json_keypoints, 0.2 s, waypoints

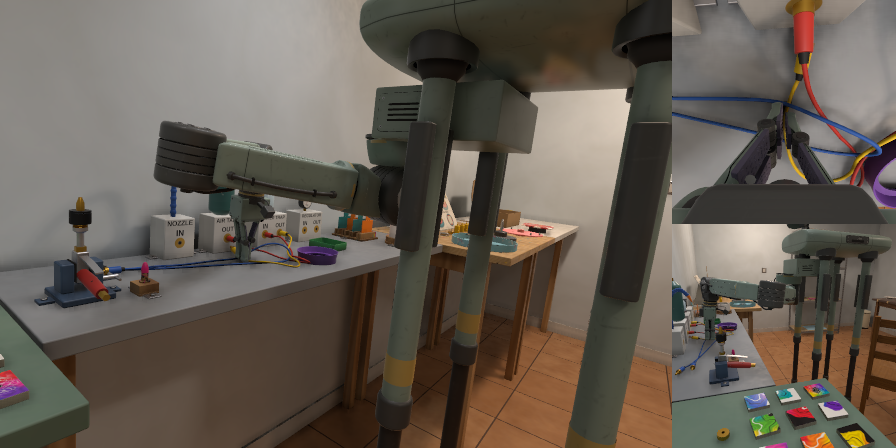R 632 17 21, 9 -1 -100, -6 -100 0, 2. Base. Camera -146 640 259, 61 -78 -14, -77 -63 9
{"arm": {"points": [621.4, 18.0, 140.3, 632.9, 28.3, 20.8, 631.6, 6.0, 20.8]}, "base": [0.0, 0.0, 0.000]}

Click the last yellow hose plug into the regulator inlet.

{"arm": {"points": [621.5, 17.9, 140.2, 632.7, 27.0, 20.7, 631.6, 7.1, 20.7]}, "base": [0.1, 0.0, 0.000]}
